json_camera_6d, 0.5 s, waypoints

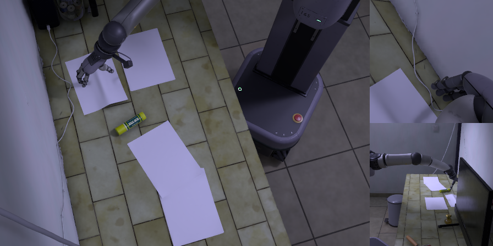R -283 -148 1580, 2 35 94, -89 44 -15, 81, tips 13 -11 103, 18 89 104, 4 89 105, -11 90 102. Camera 2273, 5 -38 -93
{"arm": {"position": [-0.283, -0.148, 1.580], "rotation": [0.461, 0.828, -0.320, -0.887, 0.437, -0.149], "gripper": 0.081, "thumb": [0.013, -0.011, 0.103], "index": [0.018, 0.089, 0.104], "middle": [0.004, 0.089, 0.105], "ring": [-0.011, 0.090, 0.102]}}

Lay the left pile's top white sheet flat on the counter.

{"arm": {"position": [-0.140, -0.016, 1.508], "rotation": [0.507, 0.806, -0.304, -0.861, 0.464, -0.206], "gripper": 0.081, "thumb": [0.013, -0.011, 0.103], "index": [0.018, 0.090, 0.104], "middle": [0.003, 0.090, 0.106], "ring": [-0.011, 0.090, 0.102]}}
